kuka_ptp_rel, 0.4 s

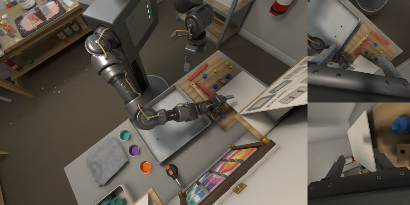R joints 64 31 -92 77 -5 -2 -26, 704 -80 99, 59 69 -42, -18 -40 -90, 76. L joints 138 -14 -121 91 -44 45 -159, 451 -77 356, 0 0 -100, 0 100 0, 110. Torso joints 772. Base. Camera 564 -512 915, -29 27 -92, 87 47 -14

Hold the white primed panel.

R: PTP_REL {A1 -0.71, A2 -1.90, A3 -0.05, A4 -3.18, A5 0.53, A6 1.22, A7 -0.52}
